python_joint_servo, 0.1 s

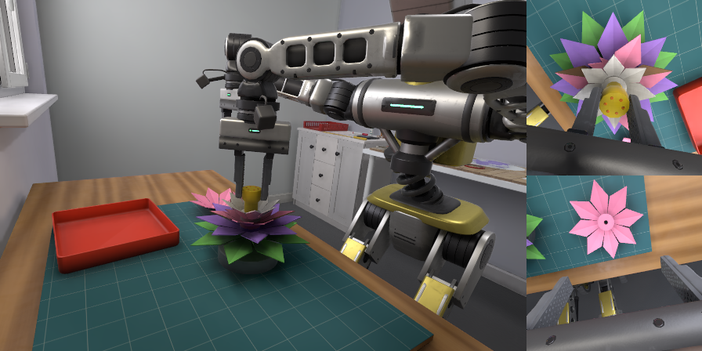R joints 116 65 -101 116 -74 97 -122, 374 -272 946, 0 0 -100, -11 -99 0, 110. L joints 104 -1 -102 66 -72 85 -68, 480 -56 896, 1 0 -100, 73 -68 1, 32. Torso joints 301. Base. Camera 768 326 1057, -61 -75 -26, -79 61 7
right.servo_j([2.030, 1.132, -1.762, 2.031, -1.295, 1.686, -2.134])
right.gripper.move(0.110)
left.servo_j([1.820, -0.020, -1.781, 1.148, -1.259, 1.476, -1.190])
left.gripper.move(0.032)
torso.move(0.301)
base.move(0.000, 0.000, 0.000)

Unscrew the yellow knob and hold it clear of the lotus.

right.servo_j([2.030, 1.131, -1.762, 2.028, -1.295, 1.687, -2.135])
left.servo_j([1.830, -0.026, -1.812, 1.143, -1.229, 1.456, -0.721])
left.gripper.move(0.001)
